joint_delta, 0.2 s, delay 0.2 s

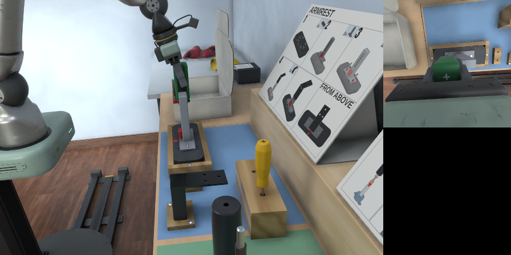R joints 5 15 5 108 -1 41 0, 554 -5 217, 27 1 -96, 1 -100 0, 42. Torso joints 430. Camera 534 -879 485, 4 90 -44, 99 -8 -7

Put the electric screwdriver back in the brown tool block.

R516496511495515510445490
